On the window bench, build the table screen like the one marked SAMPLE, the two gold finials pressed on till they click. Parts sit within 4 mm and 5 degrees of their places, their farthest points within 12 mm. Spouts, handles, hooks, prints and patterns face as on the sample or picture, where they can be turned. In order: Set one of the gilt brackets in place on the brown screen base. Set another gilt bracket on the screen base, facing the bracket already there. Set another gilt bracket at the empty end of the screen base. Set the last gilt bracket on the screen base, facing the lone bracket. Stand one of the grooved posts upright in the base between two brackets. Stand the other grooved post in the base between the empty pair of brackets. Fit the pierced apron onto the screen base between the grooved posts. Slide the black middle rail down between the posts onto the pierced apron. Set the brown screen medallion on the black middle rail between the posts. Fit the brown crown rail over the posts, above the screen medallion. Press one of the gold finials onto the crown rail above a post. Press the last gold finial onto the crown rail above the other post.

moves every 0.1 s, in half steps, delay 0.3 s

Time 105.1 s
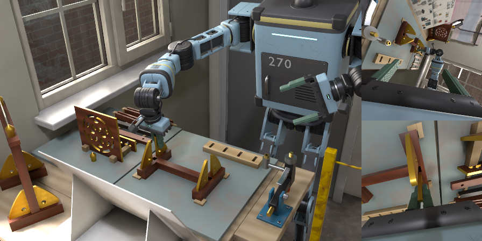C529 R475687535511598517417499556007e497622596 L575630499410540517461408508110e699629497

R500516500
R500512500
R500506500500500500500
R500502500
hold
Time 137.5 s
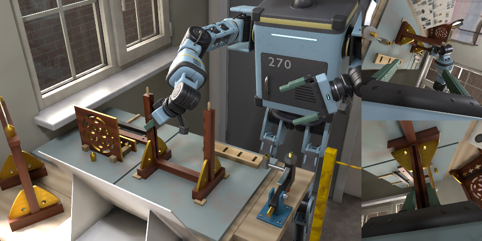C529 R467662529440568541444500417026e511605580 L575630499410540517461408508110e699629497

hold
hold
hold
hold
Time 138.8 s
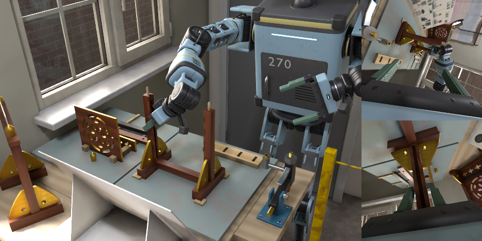C529 R467662529440569541444500417040e511605580 L575630499410540517461408508110e699629497

R505476497 L564502503495498515500
R509450497 L585504503495500515500
R510432495 L589504504495502509500
R511420493 L589504502496502507500
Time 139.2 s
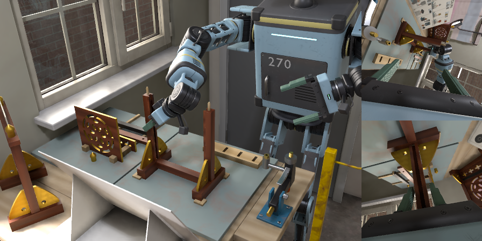C529 R467661528440569541444500417040e511604580 L579630499408537516464407508110e707629501

R511418491498500499500 L585504503497502503500
R519418487491502501500 L574496504503502490500
R527426481480506504500 L558486503508500480500
R540444470462510507500 L533488502507498483500
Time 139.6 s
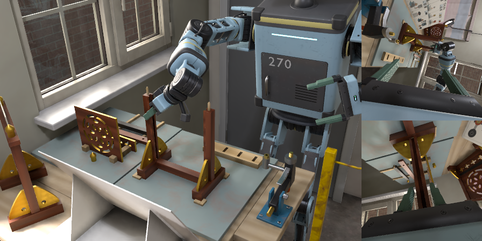C529 R469645527440569541444500417040e512595580 L599631499406531515471405511110e727621514

R548462467445516510500
R548480481438528510500
R543494505438542506500
R531510535444558500500
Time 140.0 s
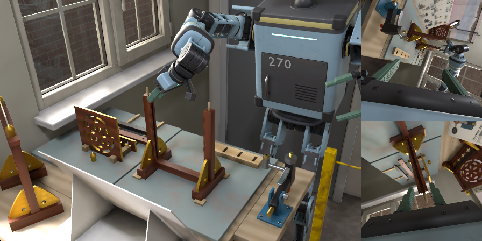C529 R477631522439574529440480423040e512586584 L609629500409539516461408508110e731614518

R522522559447572494500
R514528569450578493500e455490566
R513530573450578491500e459480573
R515528574450578491500
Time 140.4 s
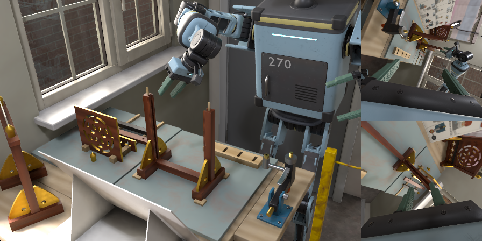C529 R485631525443581515421451464040e503584595 L609629500409539516461408508110e731614518

R515530574451580489500
R514530571451580489500
R511528568453580490500
R503528566455580490500
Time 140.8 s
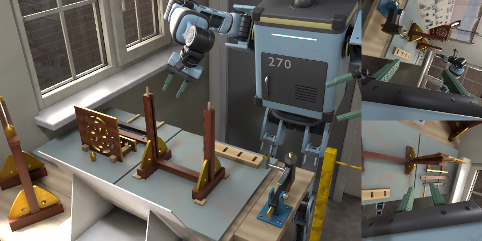C529 R489637541457589512416456532040e493582612 L609629500409539516462408508110e731614518

R491530562462580488500
R475532555469582484500e481526576
R460534548474582482500e485534564
R442534541483584480500
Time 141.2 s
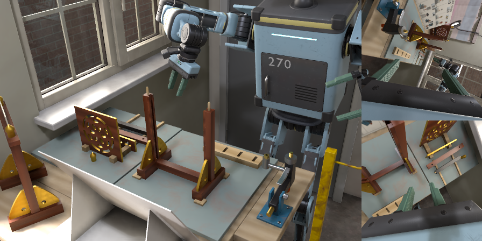C529 R490643556468595501451482585040e485588632 L609629500409539516462408508110e731614518

R428536537489584476500
R426528530491578474500
R431530527493568475500
R449522518495550482500
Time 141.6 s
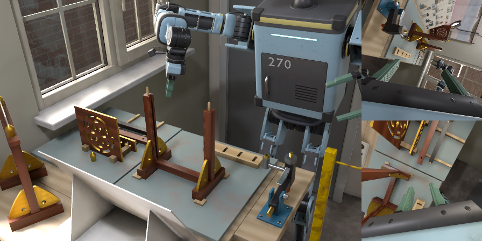C529 R480650566482598501510501599040e482596644 L609630500410539516461408508110e731614518

R469512512497530489500
R486504504499514496500
R496502501
hold
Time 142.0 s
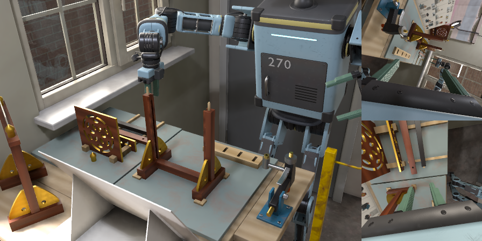C529 R467656571499600501553500585040e482600647 L609629500410539516461408508110e731614518

hold
B501498500
B505493500
B511485500
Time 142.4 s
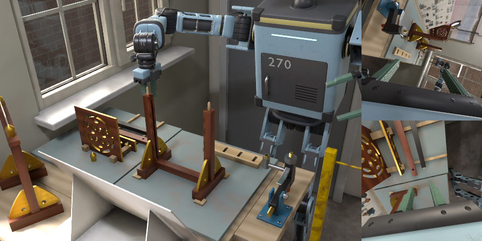C529 R466656572500600501556499583040e482600647 L609629500409539516461408508110e731614518

B516478500
B520473500
B522469500
B523468500
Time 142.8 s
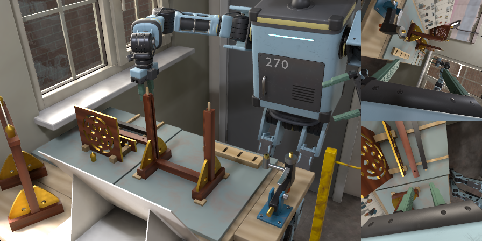C529 R460656571500600501556500583040e475600646 L603629499409539516462408508110e724614518

B523469500
B521472500
B517477500
B512483500
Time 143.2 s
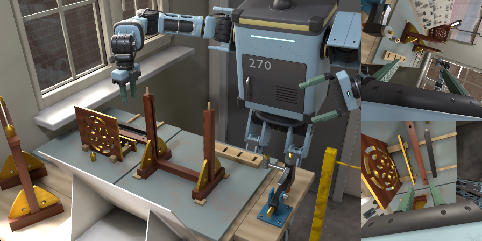C529 R442656571500600501556499583040e458600646 L585629499409539516461408508110e707614517

B506491500
hold
hold
hold
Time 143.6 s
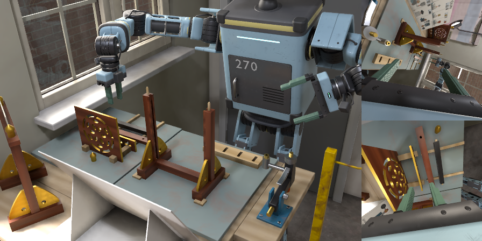C529 R432656570500600501556499583040e448600646 L575629499410540516461408508110e697614517

hold
hold
hold
hold
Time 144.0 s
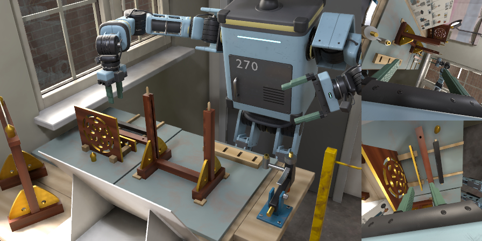C529 R433656570500600501556499583040e448600646 L576629499409539516461408508110e698614517

hold
R499522496500500500503
R498548493
R499574489
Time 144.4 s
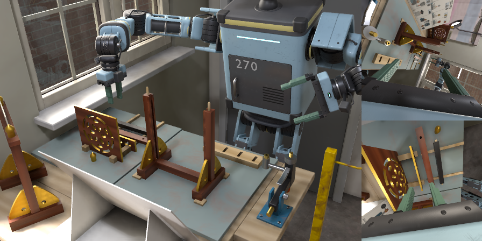C529 R433656570500600501556499583040e448600646 L576629499409539516461408508110e698614517

R499590483
R499600483
R498598485
R498578487
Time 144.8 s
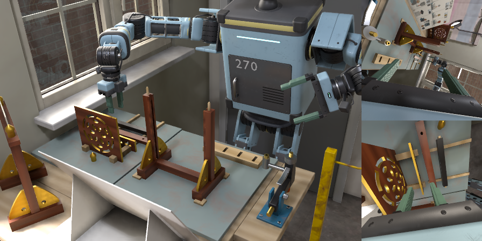C529 R432671568500600501556499583043e448605642 L576629499410539516461408508110e698614517

R499556489e501514482
R502528494
R501508498
hold
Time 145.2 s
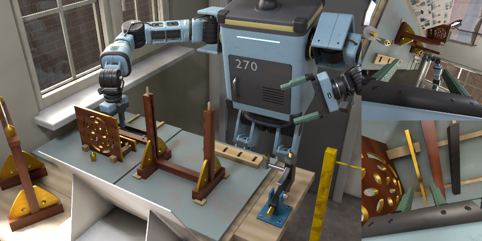C529 R432688565500600501556499583043e448611637 L576629499410539516461408508110e698614517

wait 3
R500498500
hold
R500498500
hold
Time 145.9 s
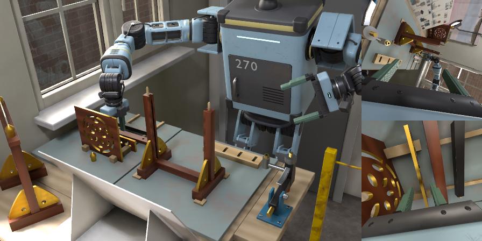C529 R432689565500600501556499583043e448611637 L576629499409539516461408508110e698614517

hold
hold
R500518500
R500534500
R500538500500502500500
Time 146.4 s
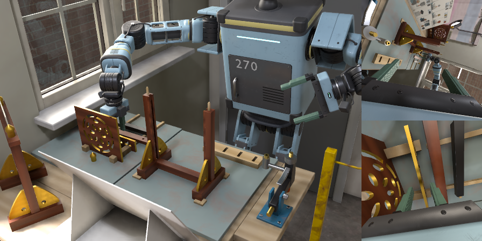C529 R432689565500600501556499583043e448611637 L576629499409539516461408508110e698614517

R500530500
hold
R500504500
hold
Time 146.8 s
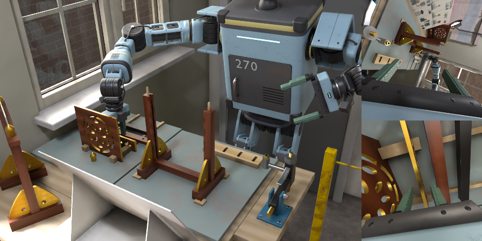C529 R432696565500600501557499582043e448614635 L576629499410539516461408508110e698614517

hold
R500500500500500500460
R500500500500500500460
R500500500500500500460
R500500500500500500473
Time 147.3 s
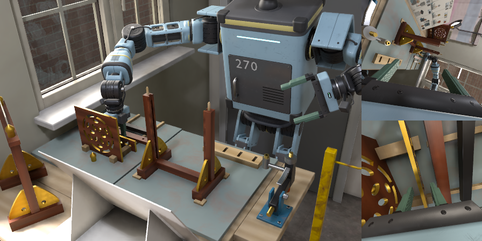C529 R432697565500600501557499582042e448614635 L576629499409539516461408508110e698614517

hold
hold
hold
hold
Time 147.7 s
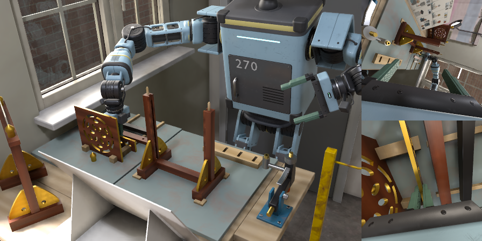C529 R432697565500600501557499582007e448614635 L576629499409539516461408508110e698614517

R500492500
R500482500
R501464498
R502450499498498499500
R509434499494494494500
R520424496489488488500
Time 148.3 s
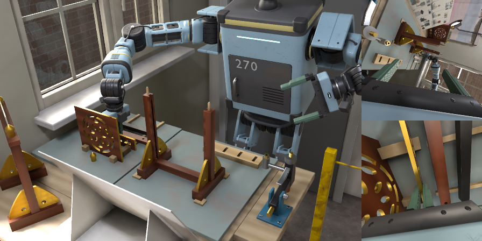C529 R432693565500600500557500582007e448613636 L576629499409539516461408508110e698614517

R536414492481478482500
R548408487473468473500
R557402486468464467500e502484540
R561400485466462467500e503486532
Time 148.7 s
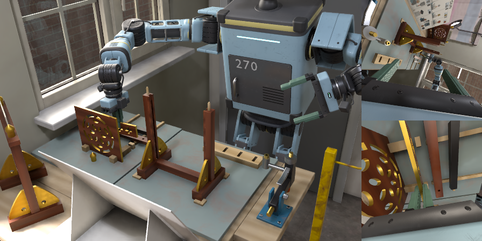C529 R437676564509599492549503587007e448608643 L576629499409539516461408508110e698614517

R558398480467464471500e502488520
R556398475470468474500
R551402470475474478500
R548406465479480485500
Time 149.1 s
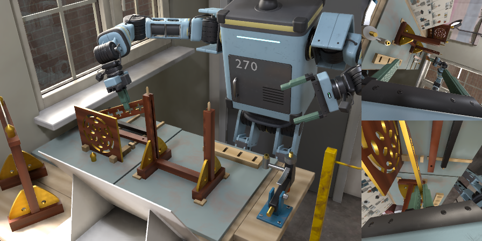C529 R449655560535590474525517595007e448605649 L576629499409539516461408508110e698614517

R545408455484486491500
R540408450489492496500
R536412442493496502500
R533414439494500506500
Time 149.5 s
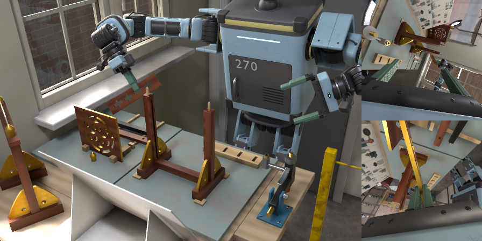C529 R460634553550580468513530595007e448602645 L576629499409539516461408508110e698614517

R532416437495502509500e516450442
R534422437499504510500e522444436
R540436437505510512500
R545452436510518514500
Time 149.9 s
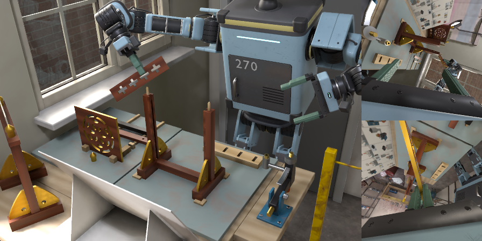C529 R467615540548580465511535593007e450593632 L576630499410539516461408508110e698614517

R551472436519524518500
R557490436527530521500
R565506436535538523500
R569520439540544527500
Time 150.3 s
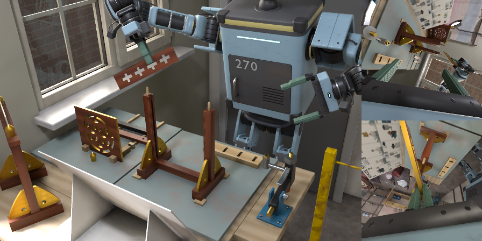C529 R477604526534588467518528594007e458581617 L576629499410539516461408508110e698614517

R571528444542546527500
R568530448540542525500
R547534464528530517500
R524538484514514508500
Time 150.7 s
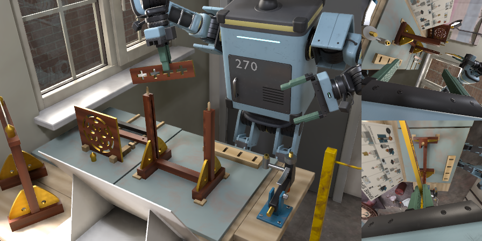C529 R491607513509599488544507590007e476571594 L576629499410539516461408508110e698614517

R505526497
R499508502500500500500
hold
R501500498500500500500
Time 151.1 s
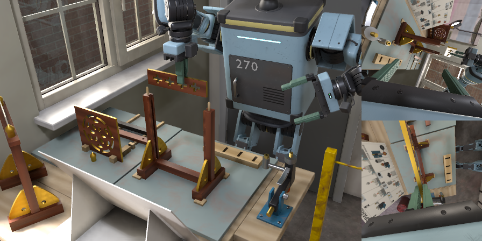C529 R498614508500600501556499583007e488573582 L576630499410539516461408508110e698614517

R501500498
R500502500
R499516502
R500532500
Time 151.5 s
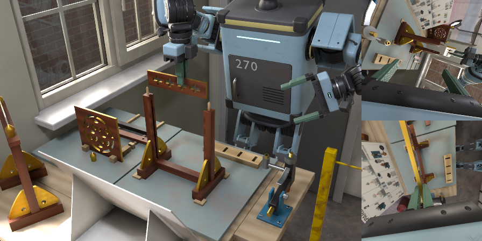C529 R498614508500600501556499583007e488573582 L576629499409539516461408508110e698614517

R500542500
R500542500
R498532499
R498522499
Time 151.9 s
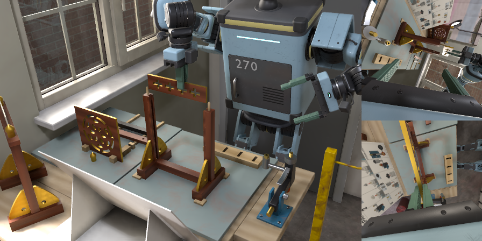C529 R498620508500600501556499583007e486575583 L576629499409539516461408508110e698614517

hold
hold
R502500501
hold
